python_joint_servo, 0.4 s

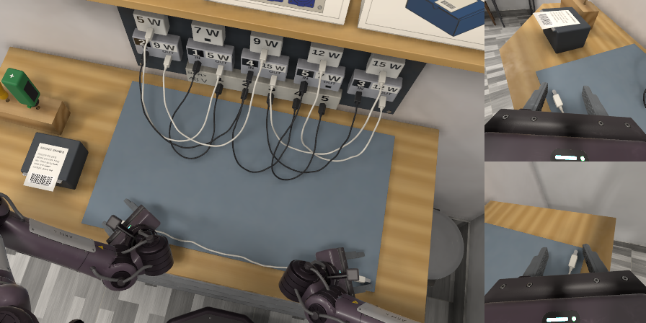R joints 41 52 -104 110 27 -105 -54, 368 -308 74, 34 -72 -61, -92 -38 -7, 62. L joints 54 43 -125 109 47 -105 -65, 376 277 73, 44 66 -61, 86 -50 8, 62. Torso joints 838. Base. Camera 149 -68 1202, 35 7 -93, 21 -98 0
right.servo_j([0.714, 0.899, -1.809, 1.923, 0.469, -1.828, -0.936])
right.gripper.move(0.062)
left.servo_j([0.950, 0.754, -2.177, 1.899, 0.820, -1.839, -1.127])
left.gripper.move(0.062)
torso.move(0.838)
base.move(0.000, 0.000, 0.000)

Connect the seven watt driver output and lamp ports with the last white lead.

right.servo_j([0.673, 0.833, -1.791, 1.844, 0.469, -1.905, -0.948])
left.servo_j([0.879, 0.699, -2.122, 1.822, 0.761, -1.922, -1.115])
